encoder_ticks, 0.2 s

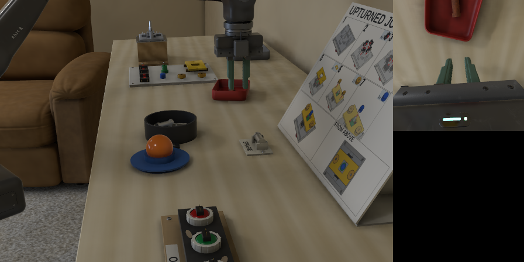R joints 22 55 42 0 83 -77, 663 -318 59, 0 0 -100, 81 -58 0, 24. Torso joints 329. Camera -221 -1161 394, 62 70 -35, 74 -67 -3
2302,2676,2520,2047,2994,1173,24,329

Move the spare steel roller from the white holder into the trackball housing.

2352,2664,2541,2046,2986,1124,24,329
